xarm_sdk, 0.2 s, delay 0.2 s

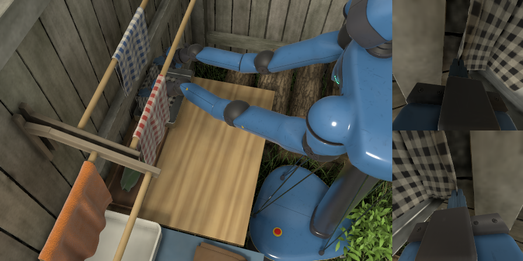R 868 -187 128, 87 12 -47, 47 7 88, 2. L 841 7 129, 87 13 -47, -47 -6 -88, 2. Base. Camera 155 811 1423, 25 -47 -85, -91 -41 -5
right.set_servo_cartesian([868.1, -186.8, 128.0, 118.3, -0.1, 98.1])
right.set_gripper_position(21)
left.set_servo_cartesian([841.1, 6.7, 129.3, -118.1, 0.3, -81.8])
left.set_gripper_position(21)
base.move(0.0, 0.0, 0.0)

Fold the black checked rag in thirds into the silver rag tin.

right.set_servo_cartesian([869.4, -186.7, 127.3, 117.8, 0.0, 97.6])
right.set_gripper_position(16)
left.set_servo_cartesian([842.5, 6.7, 127.8, -118.1, 0.3, -81.8])
left.set_gripper_position(16)
base.move(-0.1, 0.0, 0.0)
